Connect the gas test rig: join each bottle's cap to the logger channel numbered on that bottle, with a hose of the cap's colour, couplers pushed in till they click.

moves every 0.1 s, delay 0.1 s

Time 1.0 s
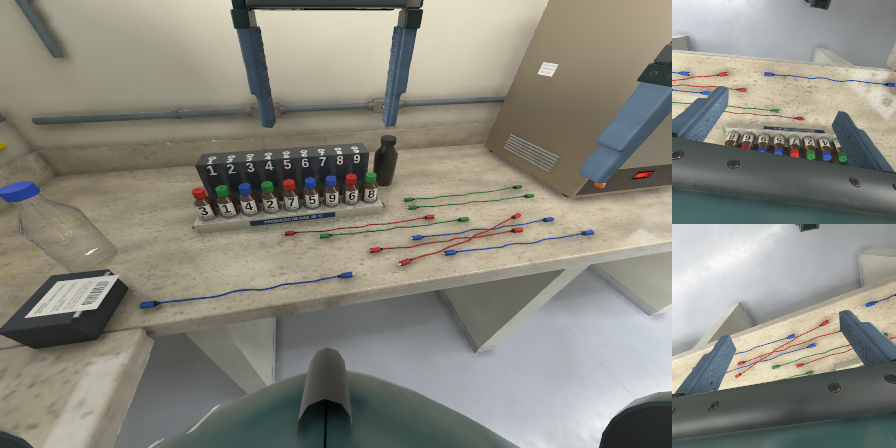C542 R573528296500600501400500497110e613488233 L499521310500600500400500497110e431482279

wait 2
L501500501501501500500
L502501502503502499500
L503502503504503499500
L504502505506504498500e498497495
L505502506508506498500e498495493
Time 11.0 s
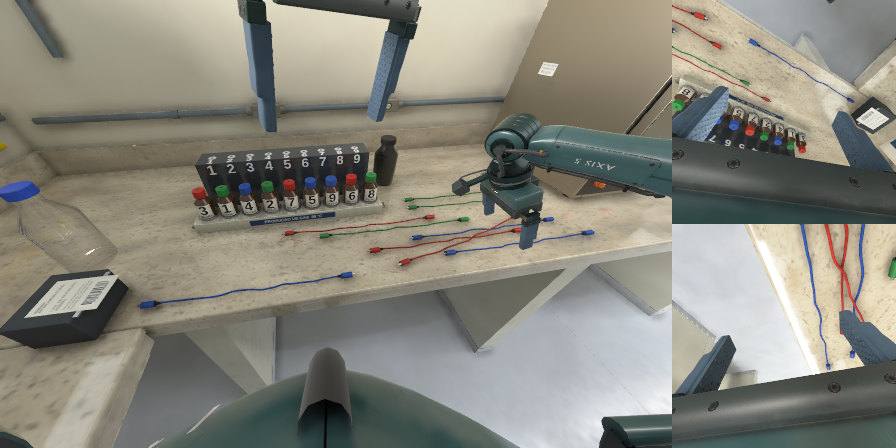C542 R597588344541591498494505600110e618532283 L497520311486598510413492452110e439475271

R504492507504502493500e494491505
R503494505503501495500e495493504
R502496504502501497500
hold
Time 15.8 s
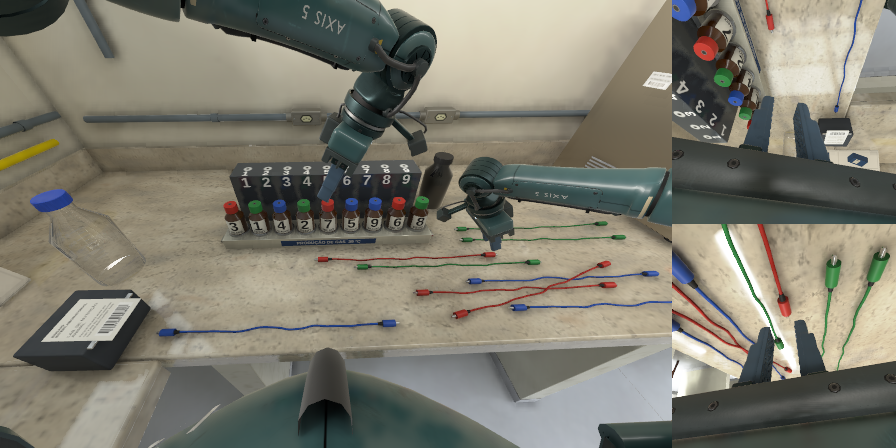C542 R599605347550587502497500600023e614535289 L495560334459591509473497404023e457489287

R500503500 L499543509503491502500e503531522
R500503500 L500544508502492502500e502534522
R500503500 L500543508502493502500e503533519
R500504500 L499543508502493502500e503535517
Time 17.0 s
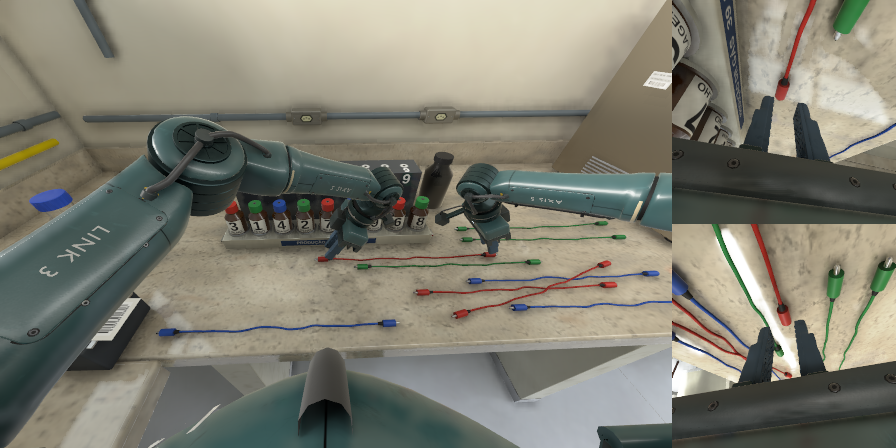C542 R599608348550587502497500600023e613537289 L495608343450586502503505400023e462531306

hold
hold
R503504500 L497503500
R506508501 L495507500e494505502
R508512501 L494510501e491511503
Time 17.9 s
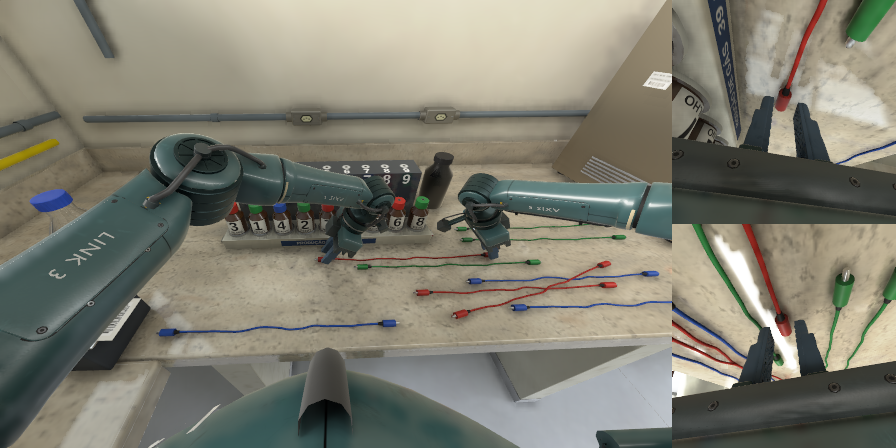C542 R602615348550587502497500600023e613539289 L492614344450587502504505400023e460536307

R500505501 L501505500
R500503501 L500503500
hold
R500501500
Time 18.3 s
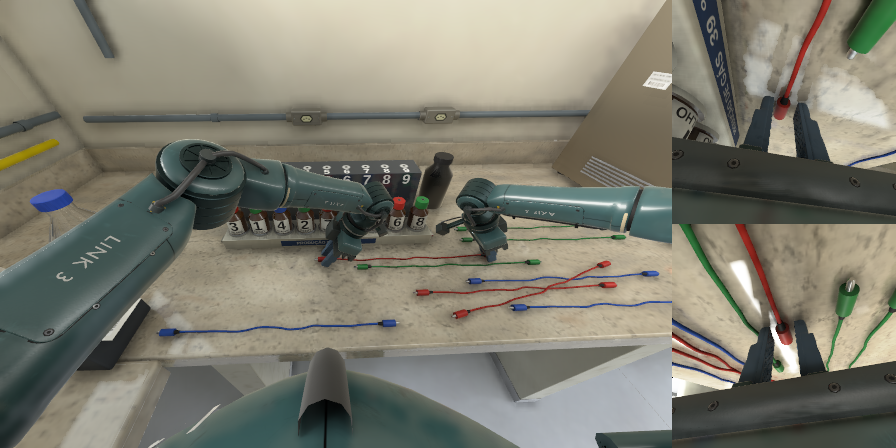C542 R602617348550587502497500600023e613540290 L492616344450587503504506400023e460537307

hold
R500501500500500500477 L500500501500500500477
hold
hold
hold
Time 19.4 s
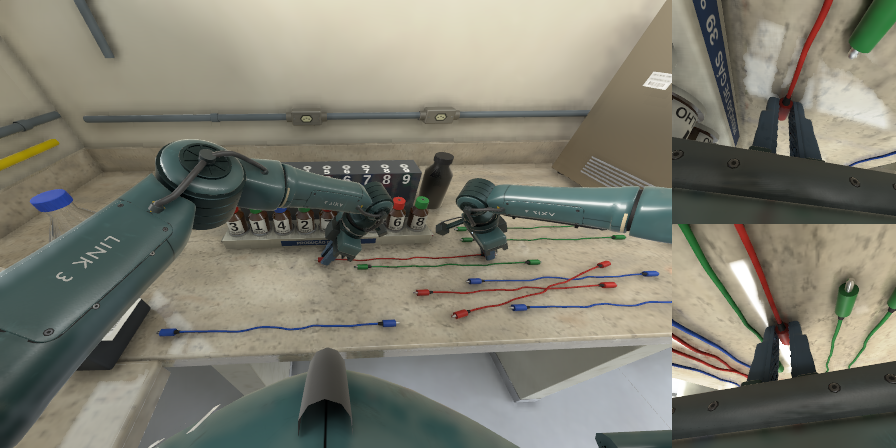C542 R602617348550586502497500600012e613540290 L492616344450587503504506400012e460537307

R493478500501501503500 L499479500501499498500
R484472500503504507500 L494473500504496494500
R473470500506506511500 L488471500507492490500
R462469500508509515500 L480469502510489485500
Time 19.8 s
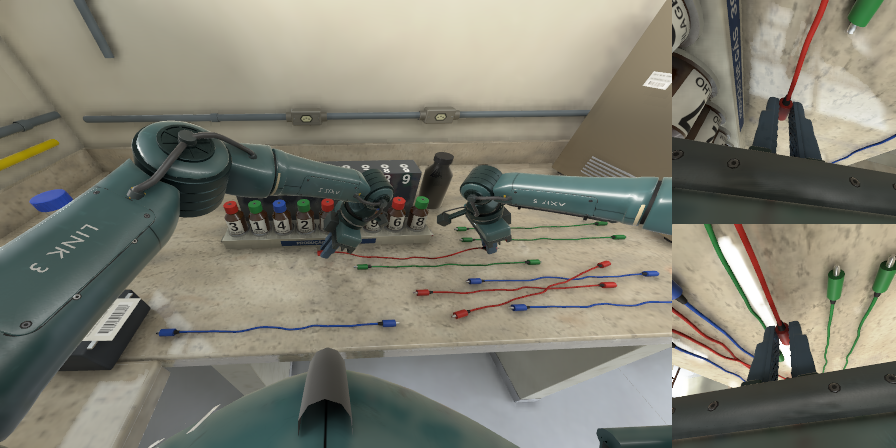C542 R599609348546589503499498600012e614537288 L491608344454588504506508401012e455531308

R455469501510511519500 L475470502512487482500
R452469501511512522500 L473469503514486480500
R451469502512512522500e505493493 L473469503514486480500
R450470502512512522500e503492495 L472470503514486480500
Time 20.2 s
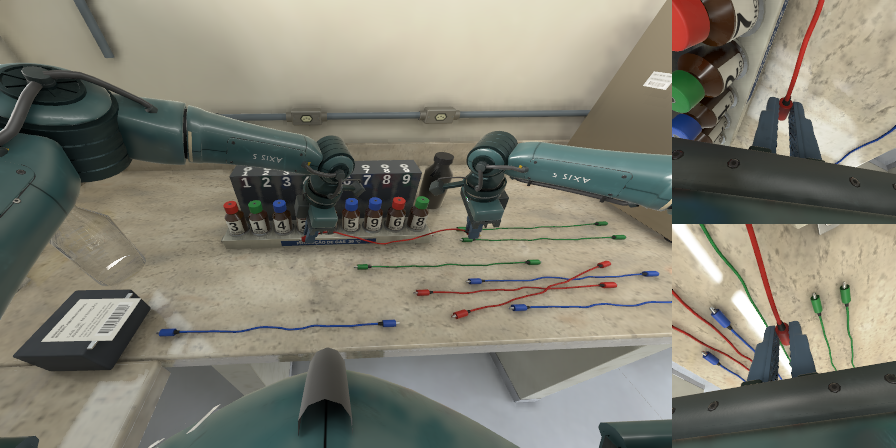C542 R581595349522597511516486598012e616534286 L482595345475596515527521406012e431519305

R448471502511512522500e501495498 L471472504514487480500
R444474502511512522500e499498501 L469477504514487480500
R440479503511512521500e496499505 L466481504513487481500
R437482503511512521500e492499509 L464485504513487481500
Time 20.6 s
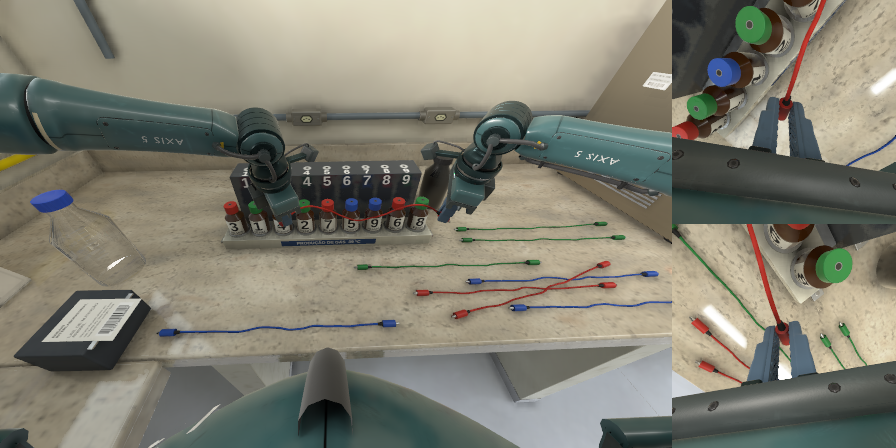C542 R559583350494596526539478589012e616532285 L469583346499595533552528420012e405514294

R436483503511511521500e489499512 L463487505513487481500
R436484503511511521500 L462487504513487481500
R436483503511511521500 L461487504513487481500
R436483503511512521500 L461487504513487482500
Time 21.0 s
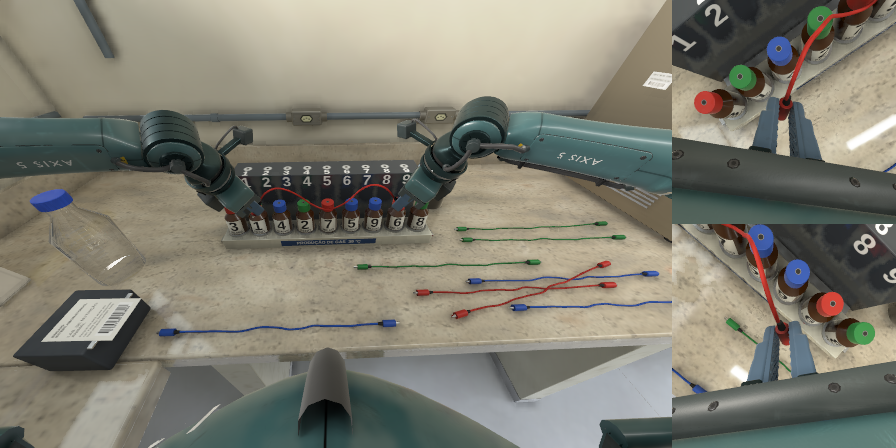C542 R531575351472586543560480578012e612531290 L454577348517584552574524437012e384520277

R437483503511512521500 L462486505513487482500
R439483504511511520500e469505524 L463487505513488482500
R442483507510510519500e462507525 L465489505512489483500
R450487514508508515500e463508522 L474493507510491487500
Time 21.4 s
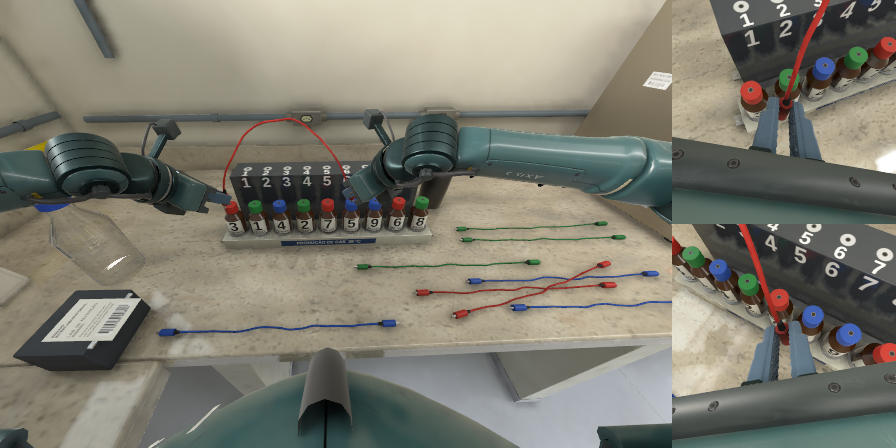C542 R505568352458567561576489564012e600533300 L437571350526566571589512456012e370531258

R459492523505506511500 L484497510507493491500
R468497531503504507500 L494502513504496495500
R474500536 L501505514502498497500
R477501538501501502500 L505507514501499498500
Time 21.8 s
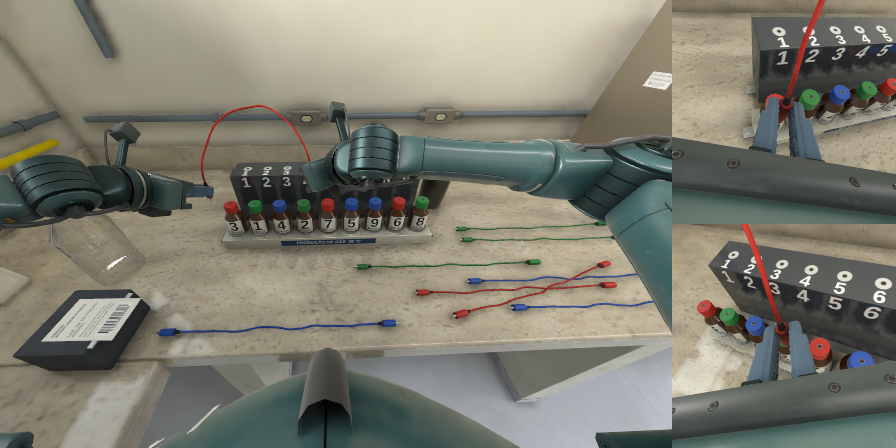C542 R486564361454554570583498556012e585537308 L430570354527554580594503466012e368535251

R478502538501501501500e471502508 L505507513501499499500
R477502539502501501500e469502507 L504506513501499499500
R477501539501501501500e466502506 L504506513501499498500
R478501537501501502500e465503505 L504506513
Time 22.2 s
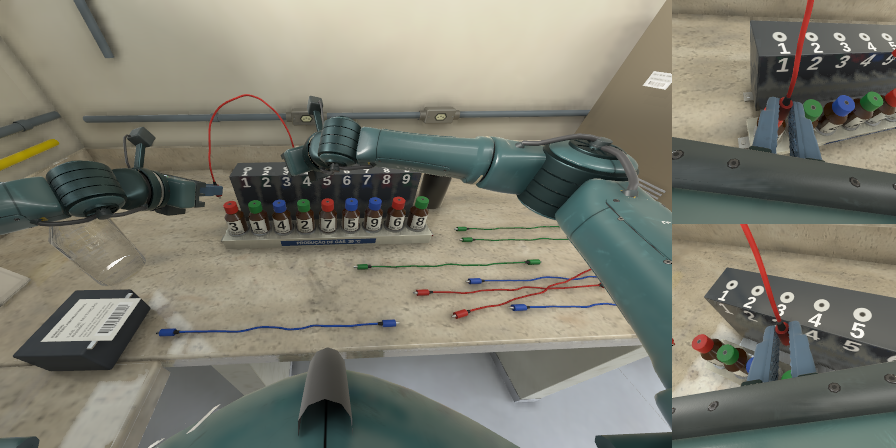C542 R476565377453552572584499555012e571538312 L432573359527552581595502468012e370535257

R480501535e465501503 L504506512501499499500
R486501527501501501500 L503504509
R492500518 L502504506
R497499509
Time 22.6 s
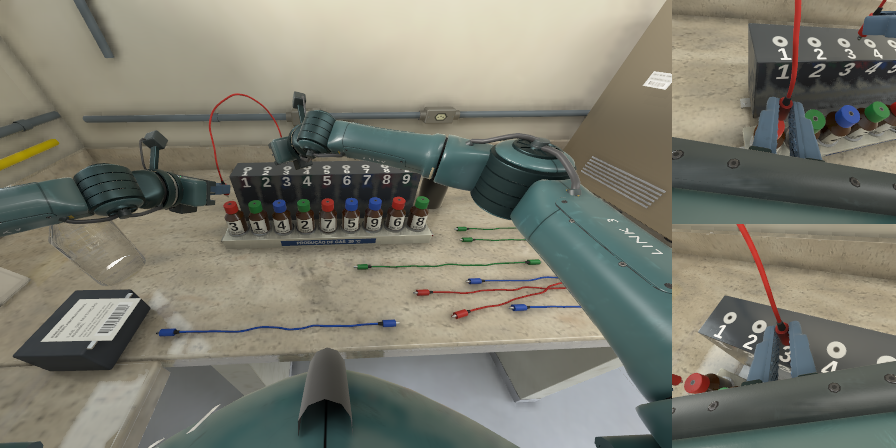C542 R467565390453550573584500554012e557539313 L433575364527551582595500469012e371536262

hold
hold
hold
L500500500
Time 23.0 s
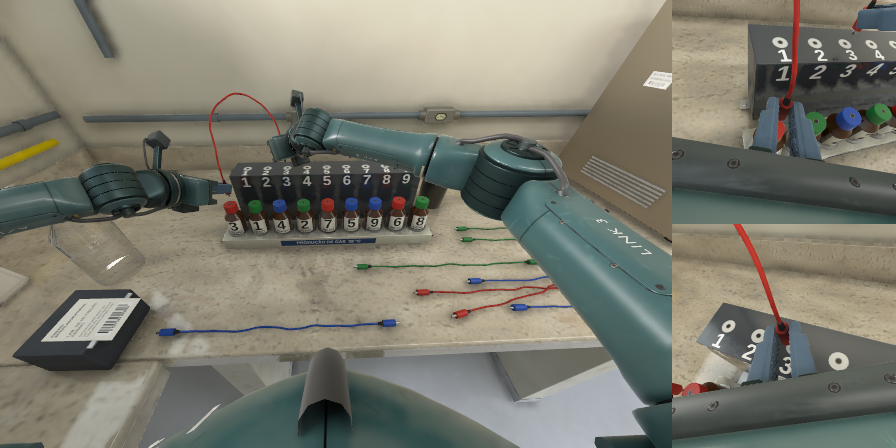C542 R466565393453550573584500554012e555539313 L433575365527550582595500469012e372536262

hold
R500501501 L500500500
R501503502 L499503499501500500500
R501506503500500501500 L497506498
R502508504 L497508498501500500500e500501499
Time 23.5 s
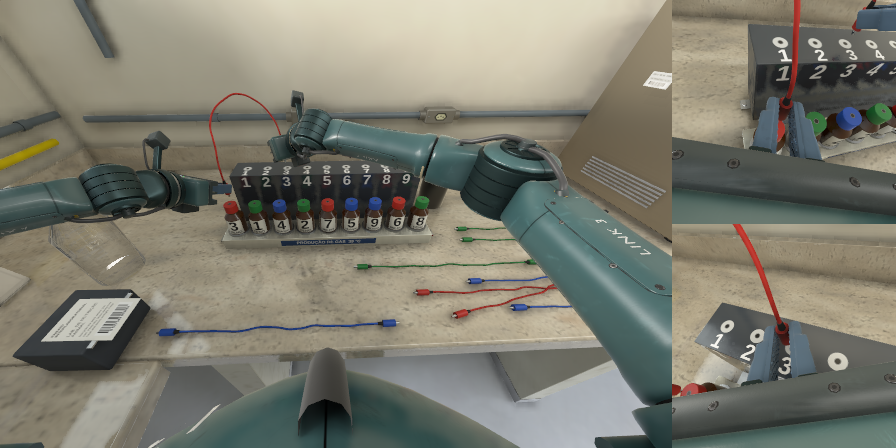C542 R466566393453550573584500554012e555539313 L433576365527550582595500469012e372536262

R502508503 L498508499
R501507502 L499507500
R500506500 L499507500
R499506500 L500506500
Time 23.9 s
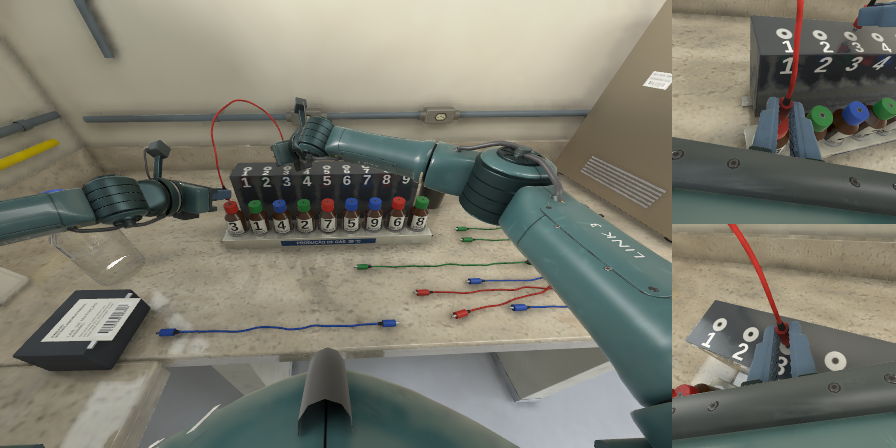C542 R467569395453549573584501553012e555541313 L432579364527549583595501469012e371537262

R500506500 L500506500
R500506500499500500500 L500506500
R500508500 L500508500499500500500
R500512501497500499500 L499512501497499500500
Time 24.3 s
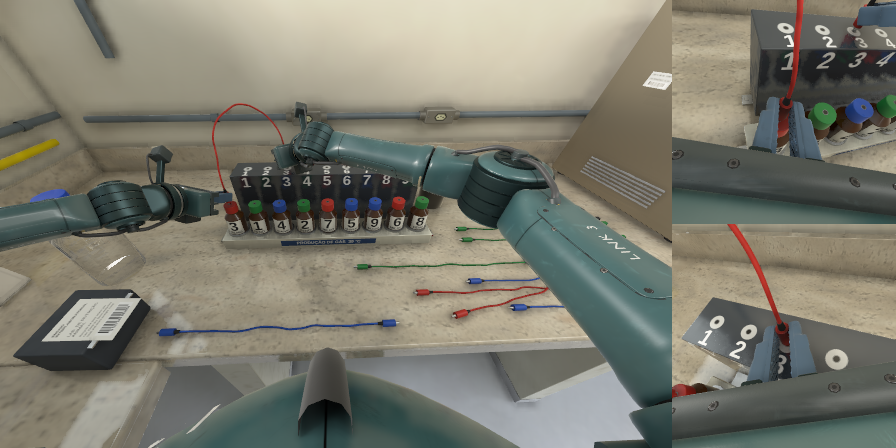C542 R467571395453549573584501554012e555542313 L432581365527549583595501469012e371538262

R500517501 L499516501496499500500
R500521502496500498500 L499520501495500501500
R499525503495501497500 L499524501494500501500
R499529503 L499527501
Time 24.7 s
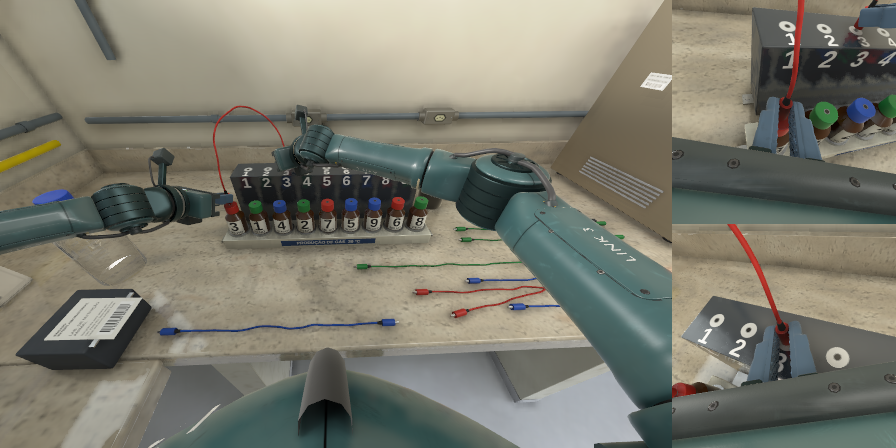C541 R466572396452549573584502554012e554544314 L432582366526548583595501469012e371539264

R499533503494500496500 L499531501493500501500
R499533503
hold
hold
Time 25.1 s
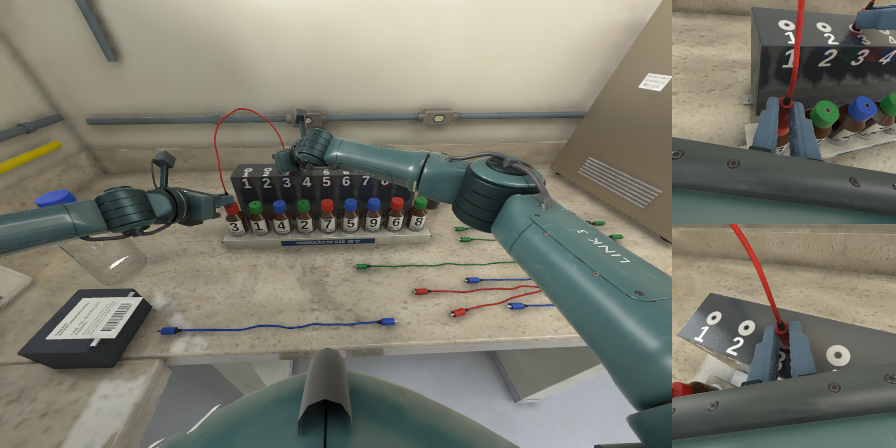C541 R466573396453549573584501554012e553545315 L432583366526548584595502469012e371540265

hold
hold
hold
hold
R500522503495501497500 L500519501493500500500
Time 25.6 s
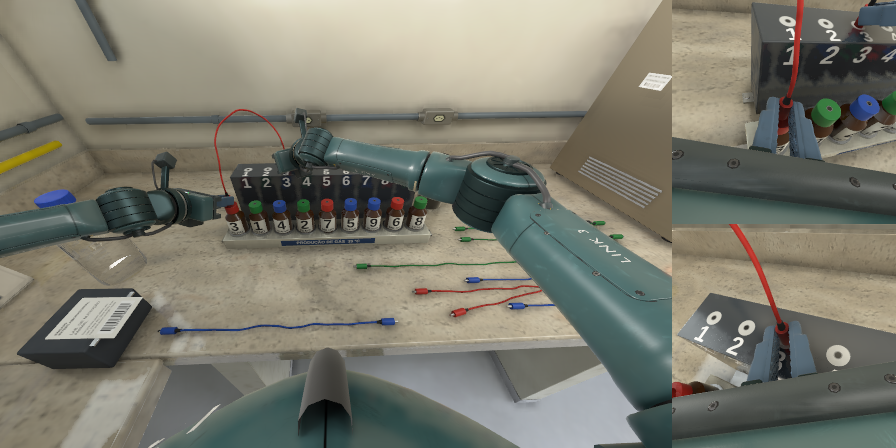C541 R466573396453549573584501554012e553544315 L432583366526548584595502469012e371540265

R500515502496501498500 L500512501495500500500
R500508502497500499500 L500506500497500500500
R500502501499500500500 L500501500500500500500
R500499501 L500499500
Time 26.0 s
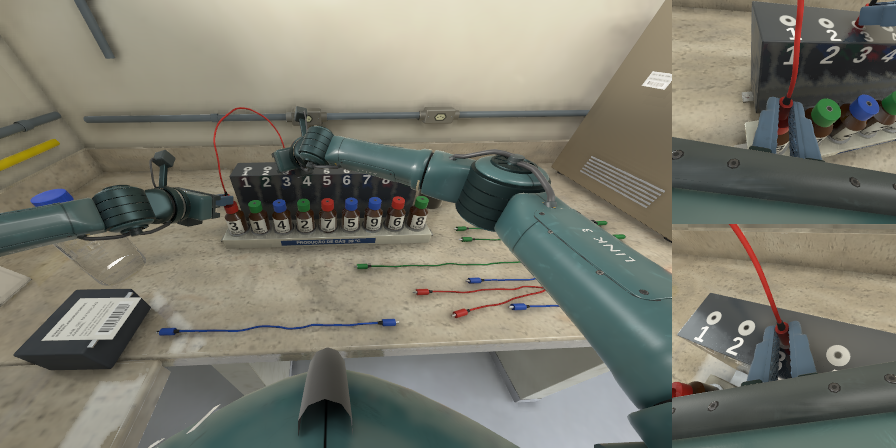C542 R466573395453549573584501554012e554544314 L432583365526549583595501469012e371539263

R500498501 L500497500
hold
hold
R500498501500501500511 L500497500501500500511
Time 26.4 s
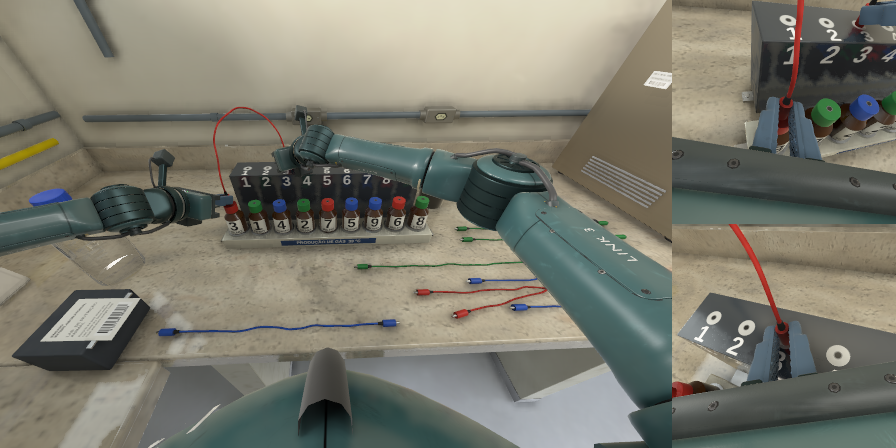C542 R467573394453550573584502554012e555544313 L432583364526550583595501469012e371539262

hold
R500498500501500500500
R500500500
hold
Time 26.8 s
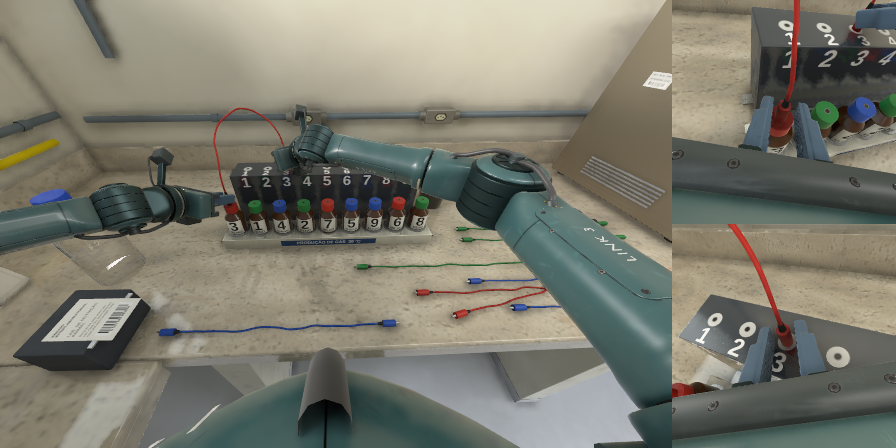C542 R467572394453550573584501554023e555543313 L432582365526549583595501469023e371539262

R501500499 L500501499
R501498498 L500499497e500496499
R504494495 L498495494
R507491490 L496491490
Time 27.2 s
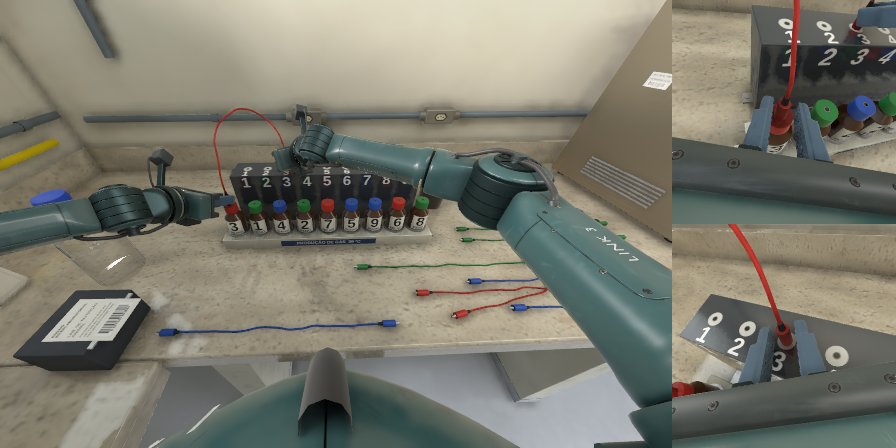C542 R467572394453550573584501554023e555543313 L432582364526549583595501469023e371539261

R512489482 L495488486499500500500
R517488474499500499500 L496485484499501501500
R525489464499499498500e537488496 L496485484499502502500
R530492455498498497500 L496487485498502503500
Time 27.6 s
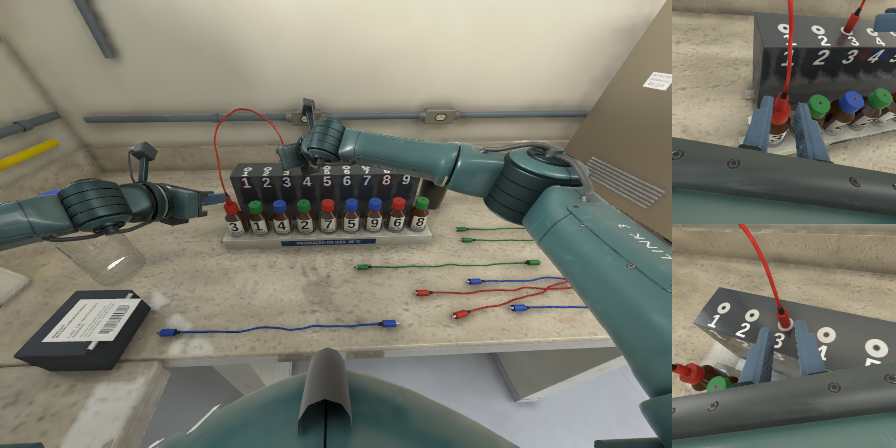C542 R473567385453550573584501554023e564541313 L430576358526550583595502469023e369537256

R533495450498498496500 L496487487497502503500
R533497448497498495500 L496488487497502503500
R532499449497496494500e537489486 L496489486496504505500
R530501452495495491500e533484485 L496493483494506508500
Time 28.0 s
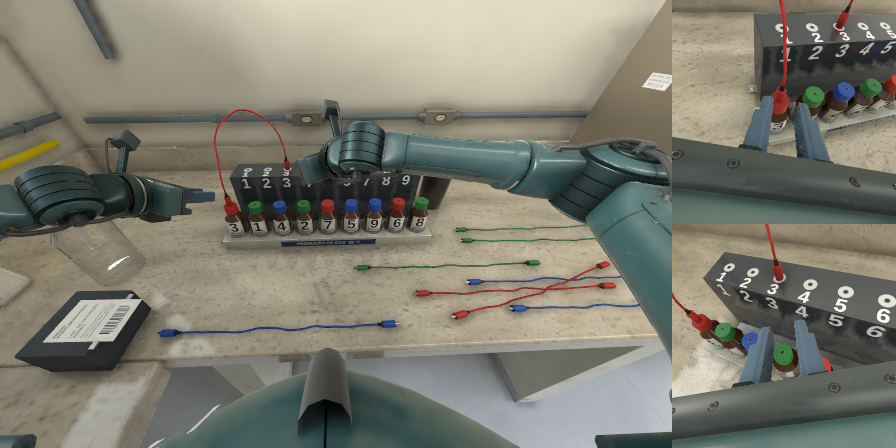C542 R485565367454554570583498556023e582538309 L429572353527554580594504466023e367537250

R526507458492493486500 L497499480491508512500
R521510464490490482500 L498504476489511516500
R518513469489488480500 L498508474487513518500
R517515470488488478500 L497510472485514519500e502490504
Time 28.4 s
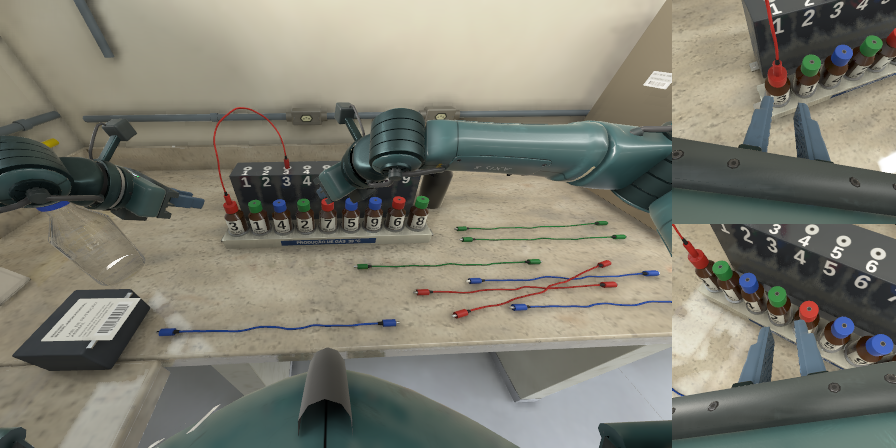C542 R497566347459571558574488567023e592530304 L427570343525570567586516452023e367535247

R517514470488488477500 L497510471485514520500
R517513470488487477500 L496509471485514521500
R517512471488488478500 L495509471485514520500
R518512472488488478500 L495509471485514520500
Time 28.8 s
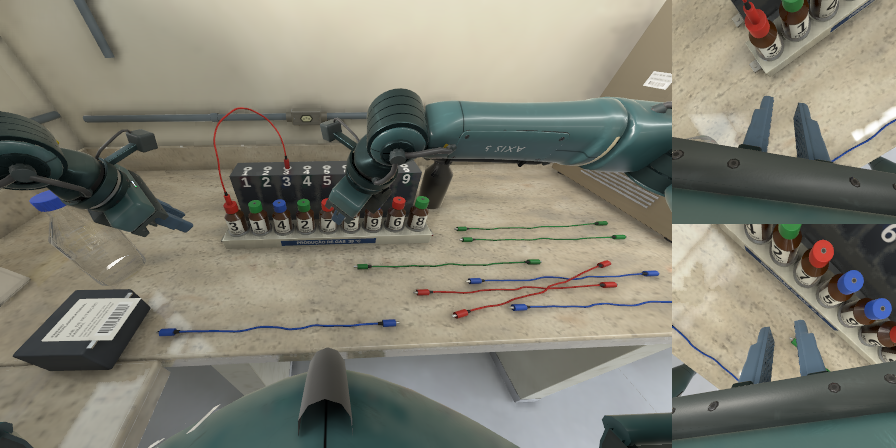C542 R504572334477589538555479581023e591524303 L426574330513588546568526431023e368532249

R518512471488488477500 L494509471484514520500
R518513472489488478500 L494510472485514520500
R517517474489489479500 L495515473486513519500
R517523475490489480500e483499506 L495521474486512518500e508490517
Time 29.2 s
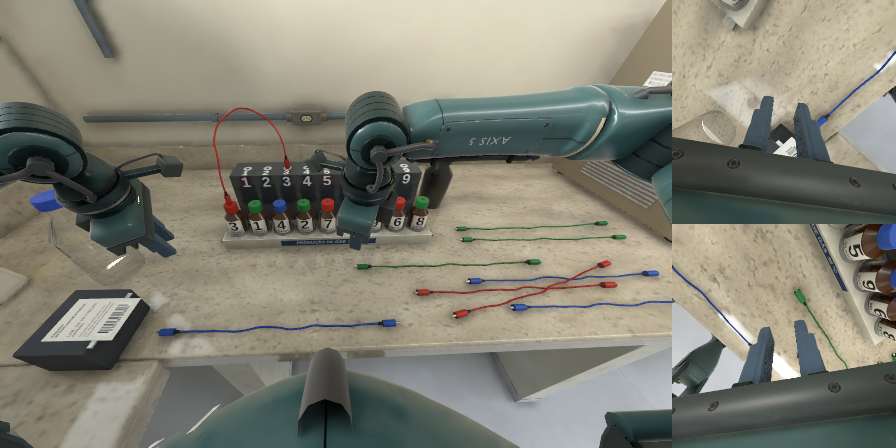C542 R511577322502598521532480592023e585520305 L423578318494597524544525413023e370527254

R516530476490490482500e483504507 L495529476487512517500e508492518
R515535478491491483500 L495534478488511516500
R515538478491491483500 L495537478488511515500
R514537479492491484500 L495537479489510515500
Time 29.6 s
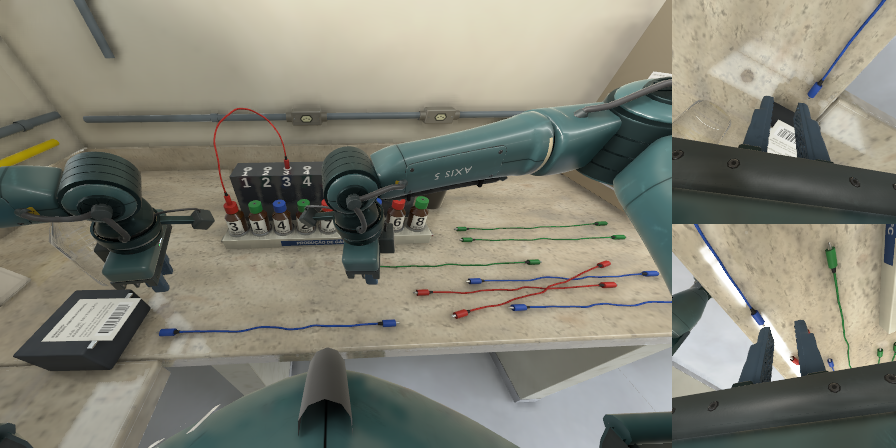C542 R517589313523597510516486598023e578522308 L422589309475596511525517405023e373525262

R514535480492491484500 L495536479489510514500
R513532482492492485500 L496532481490509513500
R509525486494494489500 L497524485492507510500
R506516491496496493500 L498516490495505507500e512501517
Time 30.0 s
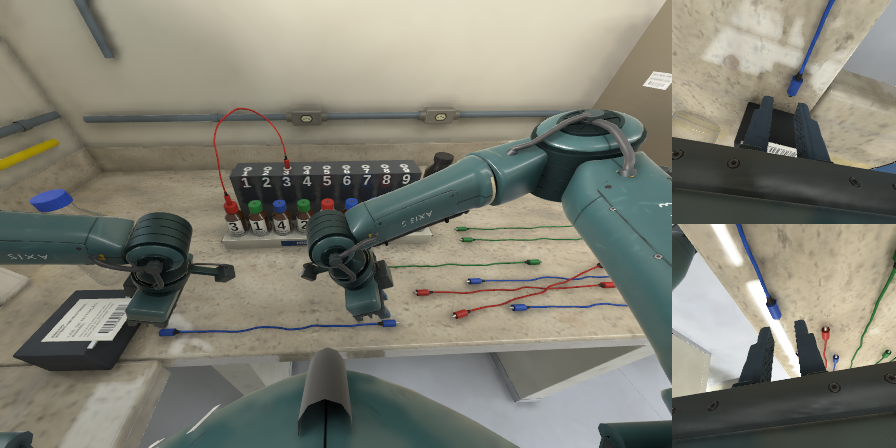C542 R524606304546589502499498600023e569530311 L419605299454589500507503400023e379527273

R503508495 L499508495e506499508
R501502499500499499500
R500500500
hold
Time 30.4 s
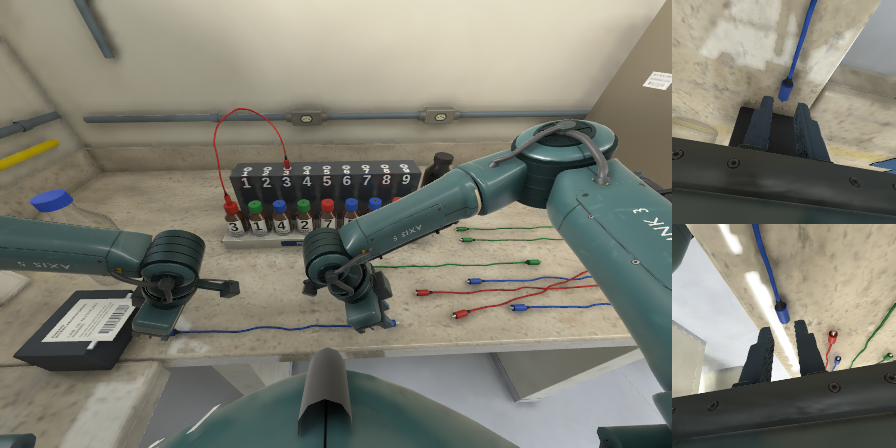C542 R525609302550586502496500600023e566533312 L419608298450587499503501400023e382528278

R500501500 L500501500
R501504500 L498504500499500500500
R503508500500501500500 L496509500
R504512500 L494512500e497510498
R504514500500501501500 L494514500e496516497
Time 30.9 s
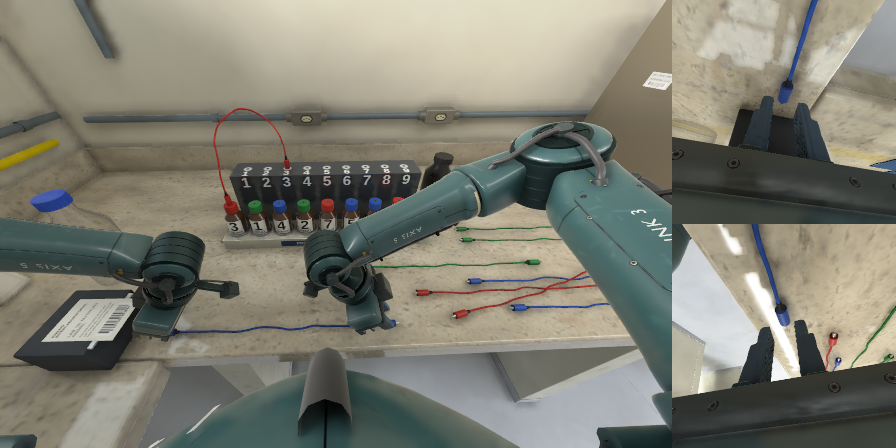C542 R525610302550586502496500600023e566534312 L418610298450587498503500400023e381529277

R502513501 L496513500e498513499
R501510500 L499510500e500509501
R500507500 L500507500
R500505500 L500505500
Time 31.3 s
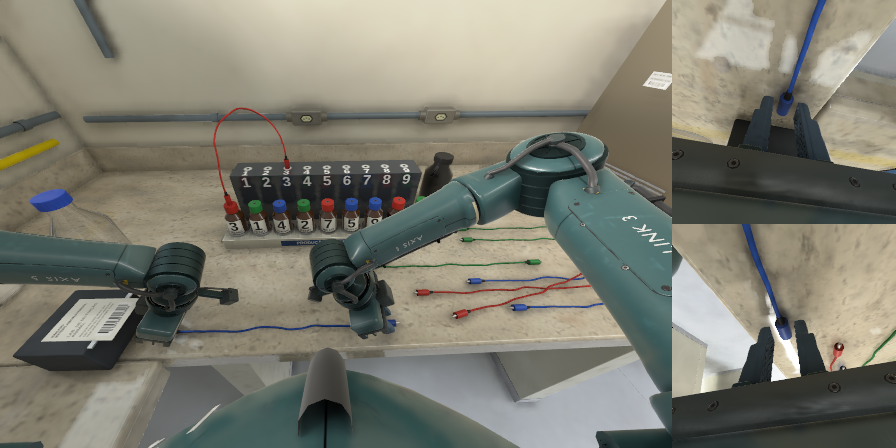C542 R527615302550587501497500600023e567537312 L417615297450587498503499400023e380534277

R500503500 L500503500
hold
hold
R500501500500500500477 L500501500500500500477
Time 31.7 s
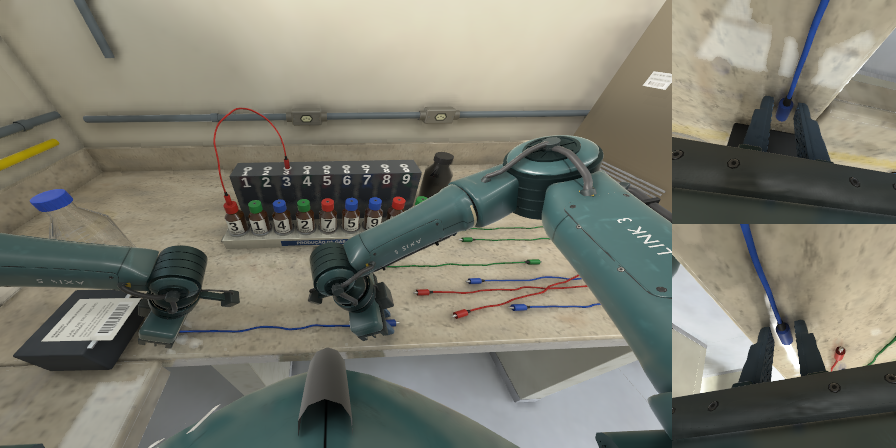C542 R527617302550587502497500600023e566538313 L417616298450587498503500400023e380534277

hold
R500501501500500500500
hold
hold
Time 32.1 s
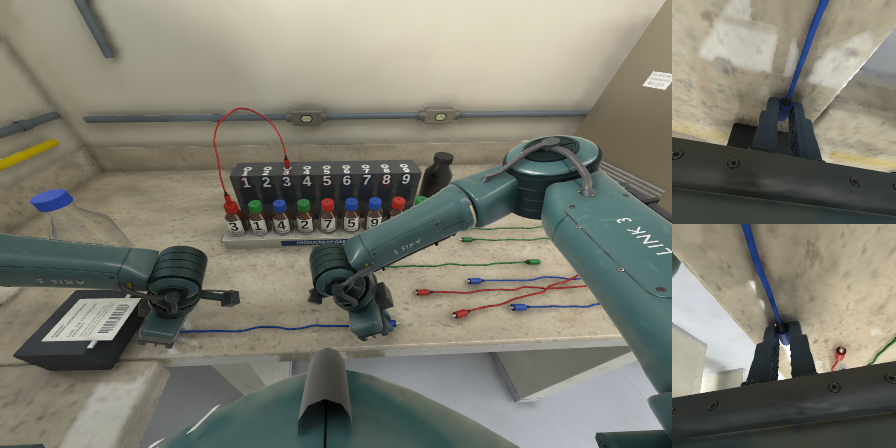C542 R526617302550587501497500600012e566538313 L417616298450587498503500400012e380534277

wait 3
R500499501 L500500500
R500497501 L501497500
R499490501 L502490501
R497482501501501501500 L503481501501499499500
R495475504503503505500 L506475505503497495500
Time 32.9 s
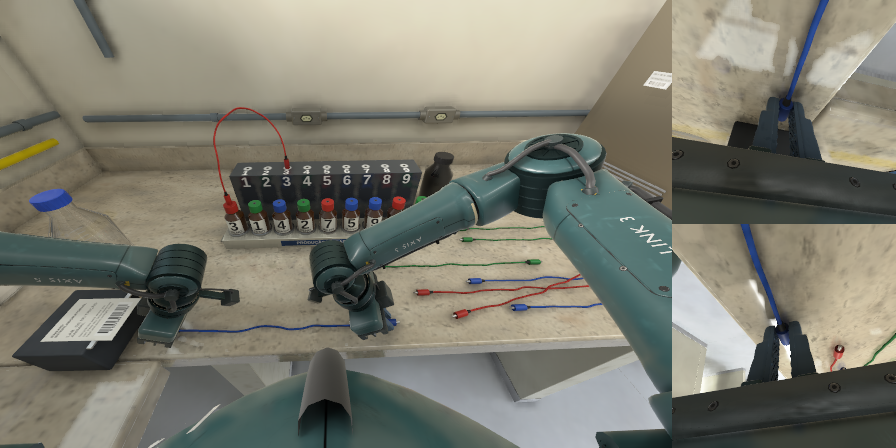C542 R526615302550587501497500600012e567537312 L417614298450587498503500400012e380534277

R493470509505506510500 L510471510506494490500
R491469515508509514500 L514469516509491486500
R489469520511512518500 L517468521511489482500
R488469522513513521500 L518468524513488480500
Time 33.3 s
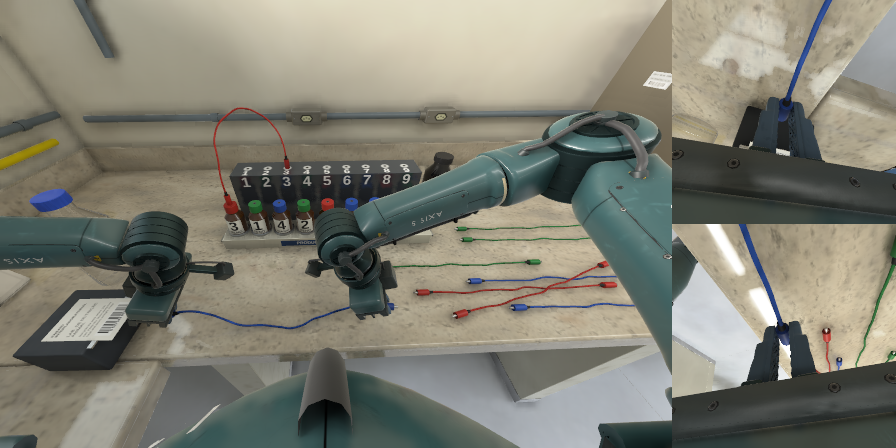C542 R523603306538592504506493600012e573530311 L421603302462592502512507401012e377530270

R488468523513513523500e532485486 L519468525514487478500
R487469524513513522500 L520469526514487478500
R486470526513513522500 L520470527514488479500
R486473528513514522500 L521474530513488479500
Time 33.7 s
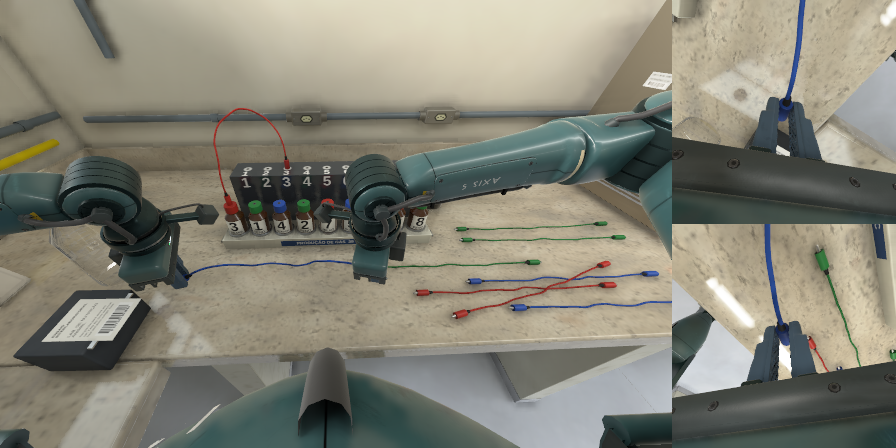C542 R518590316510598518530480593012e586524305 L429589312490598516534519408012e372529261

R485477530513514522500 L523479532513487478500
R484480532513513522500 L525484534514487478500e499501498
R484481533513513522500 L525486536514487478500e500501501
R484482534514513522500 L525486536514488478500e501501503
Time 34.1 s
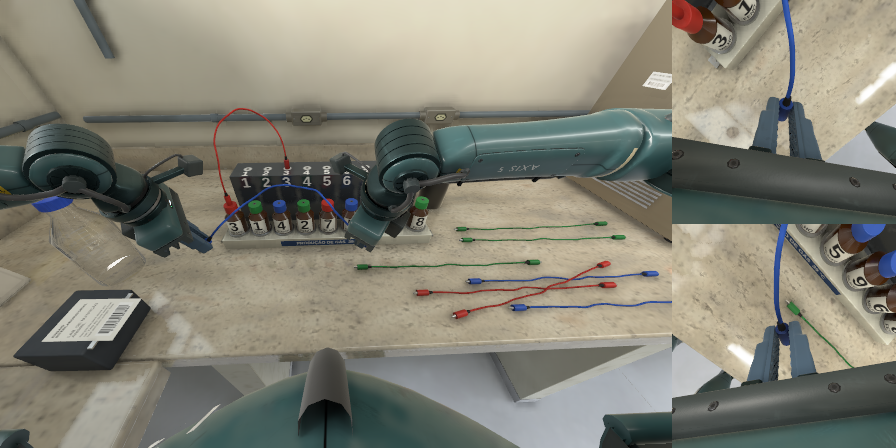C542 R512579329484592537555477580012e595524301 L439580326516592536557521421012e371530259

R484481534514514523500 L525486536514487478500e502505507
R484481534513513523500 L524486535514487479500e503506510
R485480535513513522500 L523486536514487479500e505505513
R485483535512512520500 L521488533512489481500
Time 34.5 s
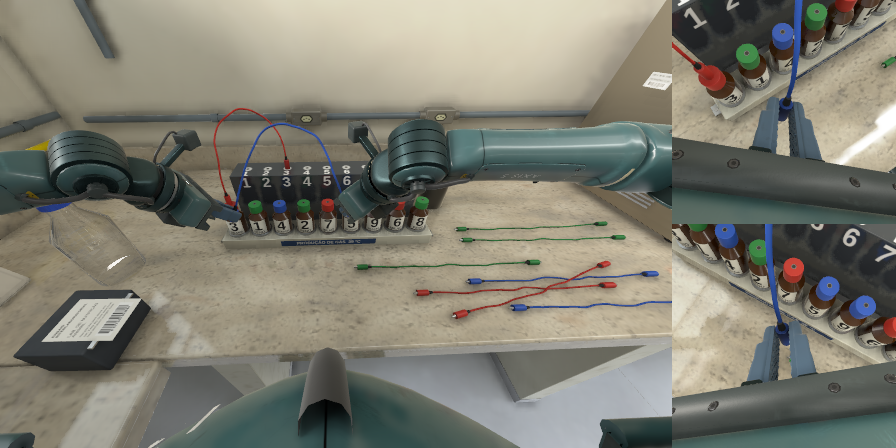C542 R505571343466574558576485563012e598529301 L449574341533574558577515438012e372531262

R484487535510510516500 L519492529510491484500
R482491537507507512500e482511511 L515496524507494489500
R480496539504504507500e477504512 L511502519504496493500
R479500540503502503500 L508505515503498496500
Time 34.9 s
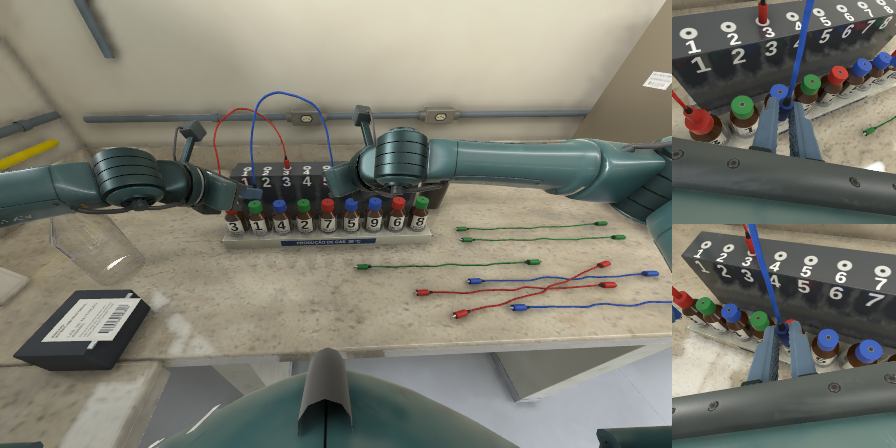C542 R498565358461556573587496550012e593535304 L457570354539556573587504450012e375534269

R479501541502501502500 L507508514502499498500
R479501541501501502500 L507507513501499499500
R479502540501501502500 L507507513501499499500
R479502538e468502509 L506507513501499499500
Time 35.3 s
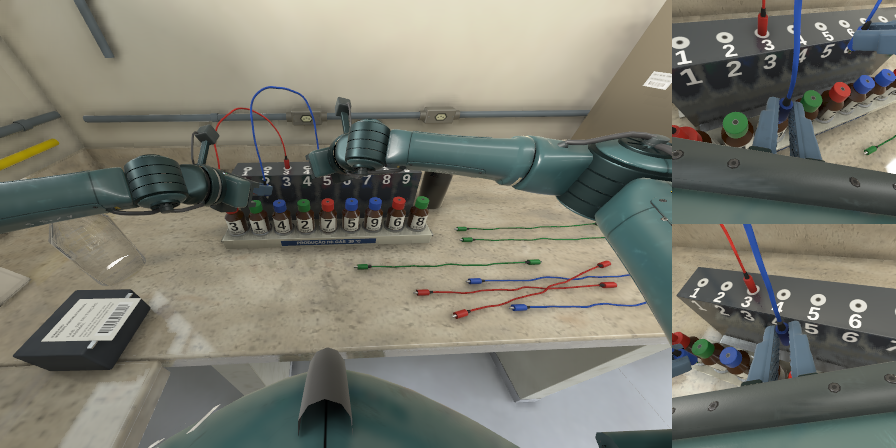C542 R490565376460553575588499547012e582536309 L460573360540552575588501452012e378536274

R480502537501501501500e466500508 L507507513501499498500
R483501531 L505505510
R488501523 L504504507
R493500513501500500500 L502502504
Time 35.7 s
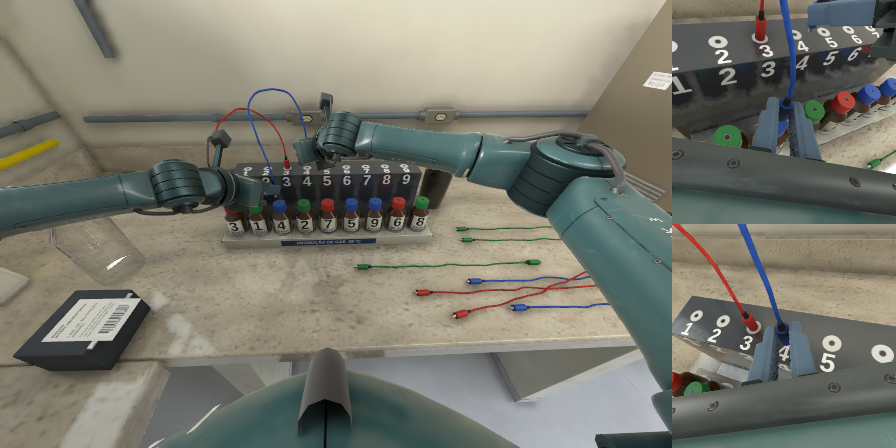C542 R482566391461551576589500546012e568537312 L463575365540551576588500453012e381538278

R497500505
hold
L500500500
hold
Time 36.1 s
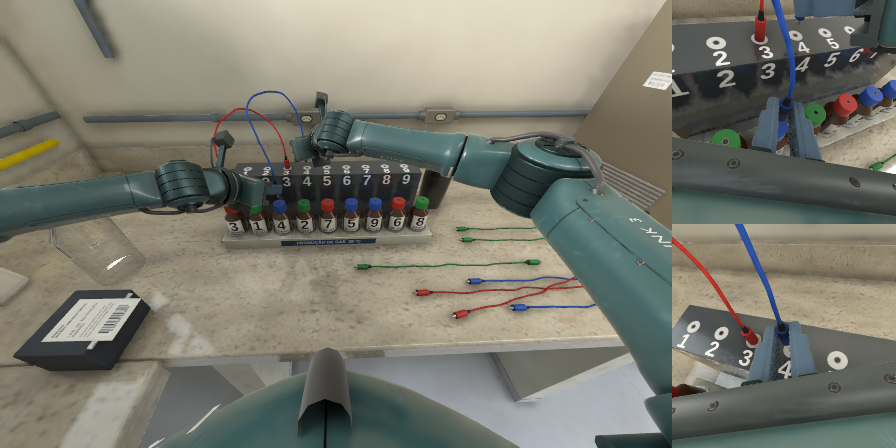C542 R480566395461550577589500546012e565538313 L463576366540551576588500453012e382539279

hold
hold
hold
R501502500500500501500 L500503500501500500500
R501505501 L500506501
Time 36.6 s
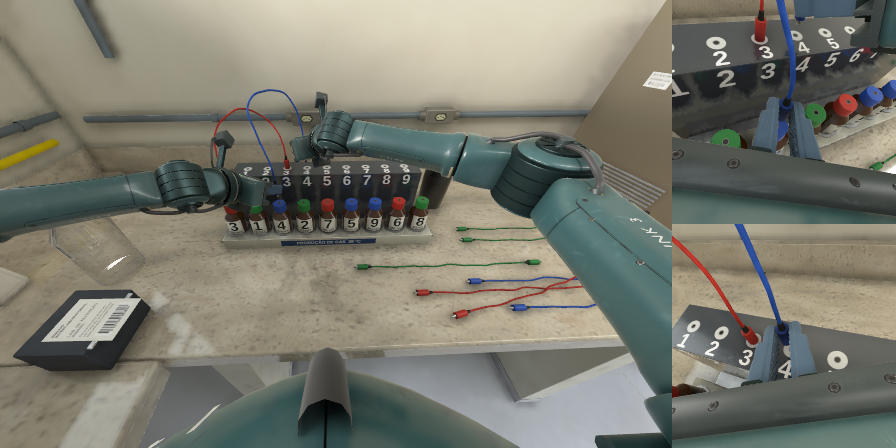C542 R480566395461550577589500546012e565538313 L463576366540551576588500453012e382539279

R501507501499500501500 L500508501501500500500
R501507501 L500508501e501502501
R501506500 L500507500
R501505500 L500505500
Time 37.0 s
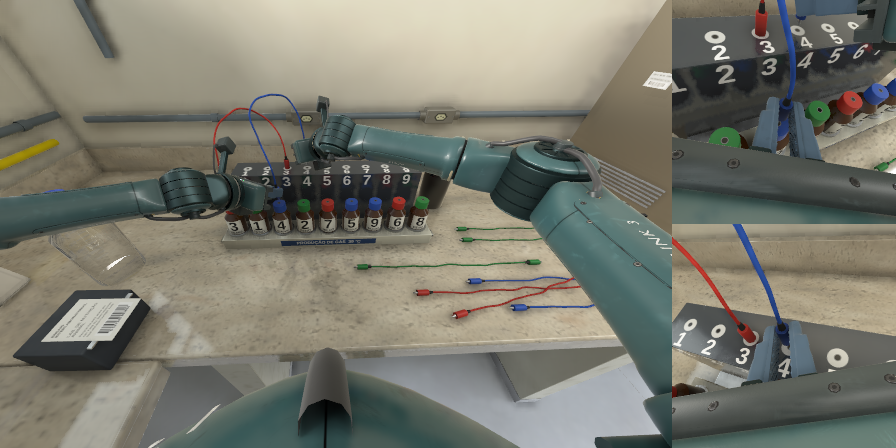C542 R480568395460550577589501546012e565539313 L464579366540550577588501453012e382540280

R500505500 L500505500
R500506500 L499506500
R500506500 L499507500
R500508500499500500500 L499508500499499500500
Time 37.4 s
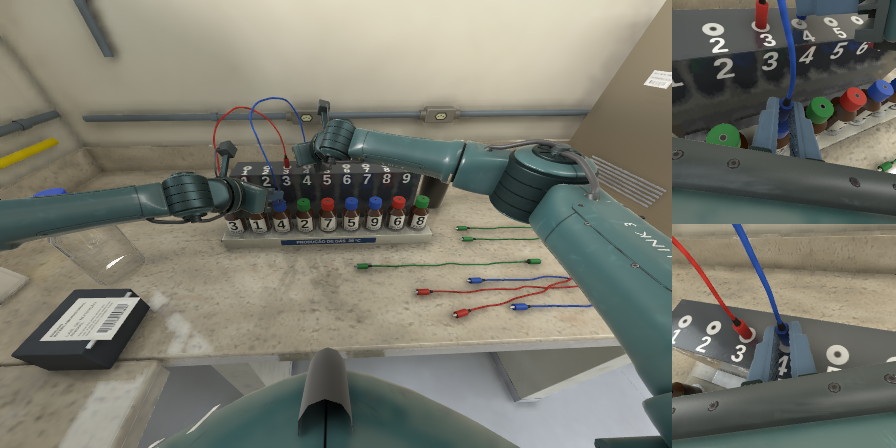C542 R480570395460550577589501546012e565540313 L464580367540549577588501453012e382541280

R499512501498500499500 L500512501497499501500
R499516501497500499500 L500516501
R500520502496500499500 L500520501496500501500
R499525502495500498500 L500523501495500501500
